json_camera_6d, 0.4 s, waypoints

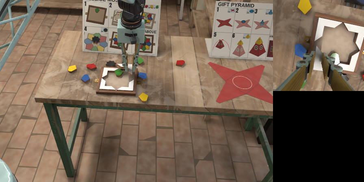R -32 -121 1314, -4 71 70, -100 -2 -3, 21. Base. Camera 909, 3 -71 -70
{"arm": {"position": [-0.032, -0.121, 1.314], "rotation": [0.009, 0.705, -0.709, -0.999, -0.020, -0.032], "gripper": 0.021}, "base": [0.000, 0.000, 0.000]}

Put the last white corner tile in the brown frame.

{"arm": {"position": [-0.021, -0.112, 1.316], "rotation": [-0.053, 0.703, -0.709, -0.998, -0.056, 0.019], "gripper": 0.000}, "base": [0.000, 0.000, 0.000]}
